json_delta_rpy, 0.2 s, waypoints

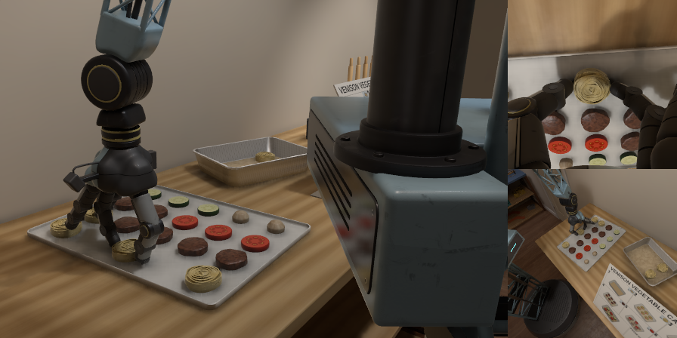R 390 503 29, 3 2 -100, 63 77 3, 52, tips 0 -40 176, 30 120 161, 0 36 178, -30 120 161. Camera -340 304 398, 95 -2 -31, -2 -100 2

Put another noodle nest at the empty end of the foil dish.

{"arm": {"position": {"x": 0.1, "y": 0.3, "z": 0.8}, "rotation": {"roll": 0.1, "pitch": -0.1, "yaw": 0.0}, "grip": 0.25, "thumb": {"thumb_x": 0.0, "thumb_y": 2.4, "thumb_z": 0.0}, "index": {"index_x": 0.0, "index_y": -1.7, "index_z": 1.2}, "middle": {"middle_x": 0.0, "middle_y": -3.5, "middle_z": -0.5}, "ring": {"ring_x": 0.0, "ring_y": -1.7, "ring_z": 1.2}}}
